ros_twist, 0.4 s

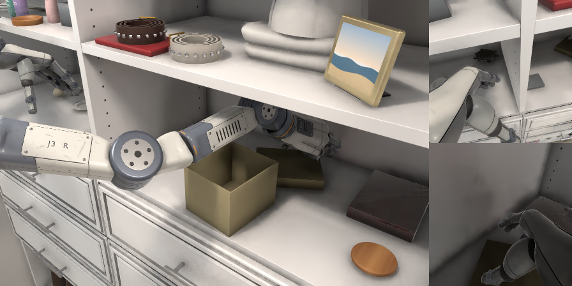R 673 -465 59, 56 23 -80, 45 -89 6, 85, tips 15 -4 125, 24 97 126, 6 97 125, -10 40 66, -21 39 60. L 319 -28 181, 9 -46 -88, -99 -15 -3, 96, tips 15 12 123, 21 -106 124, 4 -106 125, -13 -107 122, -28 -104 102. Camera -56 -760 481, 69 54 -48, 62 -79 0

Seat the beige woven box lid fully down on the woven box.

right_twist: {linear: {x: -0.031, y: 0.046, z: -0.029}, angular: {x: -0.16, y: 0.34, z: 0.16}}
right_gripper: {position: 0.085}
right_thumb: {thumb_x: 0.000, thumb_y: 0.000, thumb_z: 0.000}
right_index: {index_x: 0.000, index_y: 0.000, index_z: 0.000}
right_middle: {middle_x: 0.000, middle_y: 0.000, middle_z: 0.000}
right_ring: {ring_x: 0.000, ring_y: 0.000, ring_z: 0.000}
right_little: {little_x: 0.000, little_y: 0.000, little_z: 0.000}
left_twist: {linear: {x: 0.000, y: 0.000, z: 0.000}, angular: {x: 0.00, y: 0.00, z: 0.00}}
left_gripper: {position: 0.096}
left_thumb: {thumb_x: 0.000, thumb_y: 0.000, thumb_z: 0.000}
left_index: {index_x: 0.000, index_y: 0.000, index_z: 0.000}
left_middle: {middle_x: 0.000, middle_y: 0.000, middle_z: 0.000}
left_ring: {ring_x: 0.000, ring_y: 0.000, ring_z: 0.000}
left_little: {little_x: 0.000, little_y: 0.000, little_z: 0.000}
